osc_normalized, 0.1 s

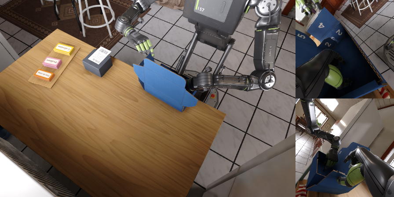R 366 -172 152, 23 67 -71, 22 67 71, 31, tips 15 15 125, 15 78 126, 7 43 74, -10 40 66, -22 39 59. L 411 34 18, 9 0 -100, 3 100 0, 30, tips 15 -15 124, 15 -77 125, 6 -44 74, -10 -40 66, -22 -39 59. Base. Camera 981 212 918, -44 -28 -85, -54 84 0

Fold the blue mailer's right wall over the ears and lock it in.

[0.025, 0.114, 0.017, -0.032, 0.011, 0.028, 0.42, 0.000, 0.000, 0.000, 0.000, 0.000, 0.000, 0.000, 0.000, 0.000, 0.000, 0.000, 0.000, 0.000, 0.000, 0.000, 0.000, 0.000, 0.000, 0.000, 0.000, 0.000, 0.44, 0.000, 0.000, 0.000, 0.000, 0.000, 0.000, 0.000, 0.000, 0.000, 0.000, 0.000, 0.000, 0.000, 0.000, 0.000, 0.000, 0.000, 0.000]
